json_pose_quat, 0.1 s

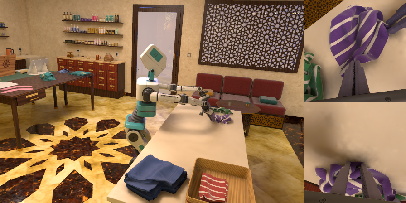R 732 -6 18, 56 33 -76, -50 86 0, 26. L 753 176 66, 48 -39 -79, -76 -62 -16, 2. Base. Camera 32 -2131 857, 3 95 -30, 100 -1 5
{"right": {"position": [0.732, -0.006, 0.018], "rotation": [0.332, -0.245, 0.906, 0.090], "gripper": 0.026}, "left": {"position": [0.753, 0.176, 0.066], "rotation": [0.067, 0.843, -0.428, 0.318], "gripper": 0.002}, "base": [0.000, 0.000, 0.000]}

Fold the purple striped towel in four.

{"right": {"position": [0.732, -0.007, 0.014], "gripper": 0.024}, "left": {"gripper": 0.003}}
